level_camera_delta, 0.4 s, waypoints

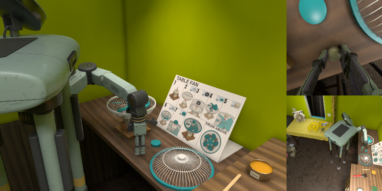R -31 643 927, 0 100 0, 21 0 -98, 29. Base. Camera 664, -1 38 92, 100 2 0

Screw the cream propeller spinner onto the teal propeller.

R496346518500490500471 B500500500
